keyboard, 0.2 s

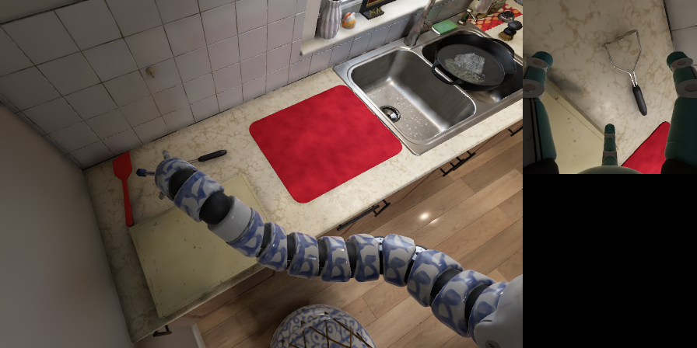R -278 810 423, -24 87 44, 55 -25 80, 142, tips 0 -82 147, 71 41 147, -71 41 147. Camera 916, 0 88 47, 100 0 0

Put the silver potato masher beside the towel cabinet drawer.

> d1 f21 e1
